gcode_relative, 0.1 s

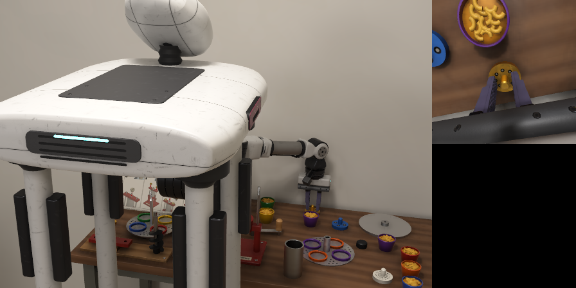R 845 -316 31, 0 -1 -100, 5 100 -1, 25. Base. Camera -933 -356 874, 92 21 -33, 23 -97 1

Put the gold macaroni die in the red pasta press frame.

G91 G1 X0.0 Y0.0 Z0.0 A0.0 B0.0 C0.0 S0.0
